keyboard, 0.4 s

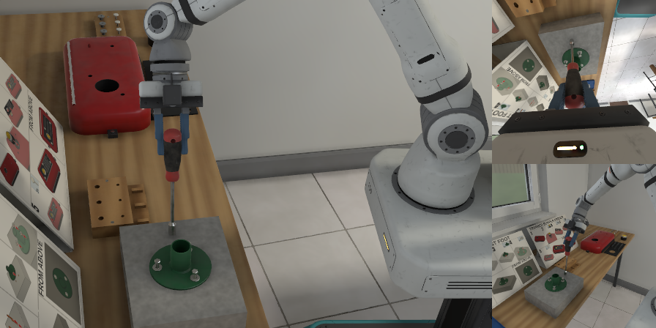R -73 805 1034, 9 83 -56, 99 0 16, 31. Base. Camera 1065, 5 63 78, 100 -7 0

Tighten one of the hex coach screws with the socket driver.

> f11 x31
